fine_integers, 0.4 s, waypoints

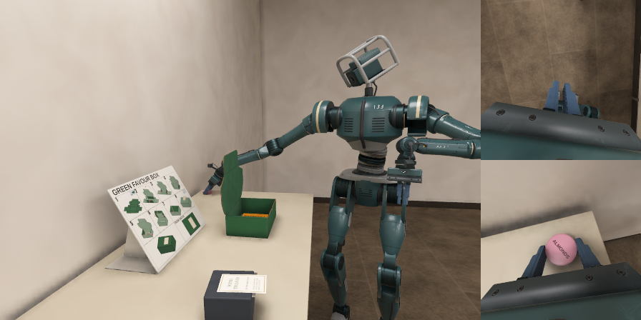R 260 -860 798, 20 -59 -78, -94 -33 1, 56. L 382 201 921, 26 1 -97, 1 -100 -1, 10. Base. Camera 1578 314 1266, -81 -57 -16, -57 82 -4
25999,-86038,79835,21553,-15290,7488,5612,38247,20097,92087,-31079,-83,-4068,968,0,0,0

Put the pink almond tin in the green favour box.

26179,-84810,87925,21589,-15366,7468,5236,38255,20074,92105,-31064,-80,-4050,984,3,-9,4
